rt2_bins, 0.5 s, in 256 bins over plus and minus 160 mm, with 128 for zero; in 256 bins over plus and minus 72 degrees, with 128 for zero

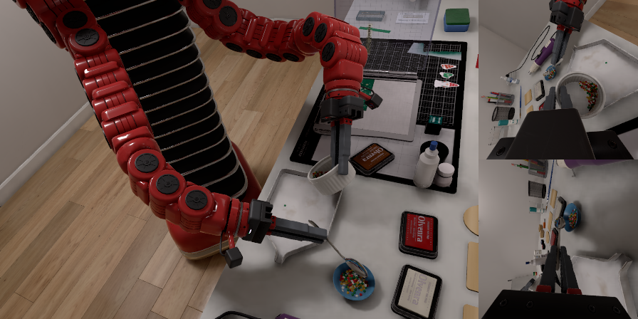R 780 170 66, 43 82 -37, -17 -33 -93, 7. L 692 267 109, 70 -45 -55, -71 -34 -62, 9. Camera 1073 23 646, -68 10 -72, 34 92 -19

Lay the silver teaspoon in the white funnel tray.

0 127 128 133 114 120 132 254 137 134 125 125 135 142 255
